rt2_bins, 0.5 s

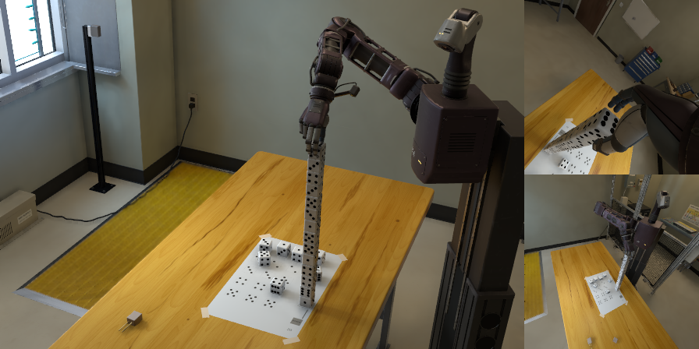R 389 -10 520, 0 0 -100, 46 89 0, 57, tips 13 5 105, 20 74 105, 5 74 105, -8 34 54, -18 33 47. Base. Camera 661 1537 1261, -7 -88 -47, -100 7 2

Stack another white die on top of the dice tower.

0 175 89 141 129 128 128 76 128 128 128 128 128 128 128 128 128 128 128 129 128 128 129 128 128 128
